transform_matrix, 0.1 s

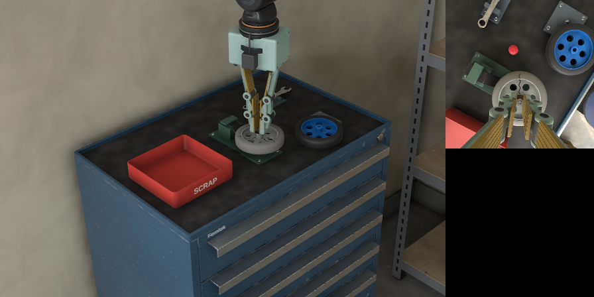R 912 150 88, 0 0 -100, -93 -37 0, 12. Camera -209 1211 1001, 65 -54 -54, -66 -75 -3
matrix: 0.373 -0.928 0.001 0.912 -0.928 -0.373 0.001 0.150 0.000 -0.001 -1.000 0.088; gripper: 0.012

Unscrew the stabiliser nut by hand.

matrix: 0.668 -0.744 0.001 0.912 -0.744 -0.668 0.001 0.150 0.000 -0.001 -1.000 0.088; gripper: 0.000
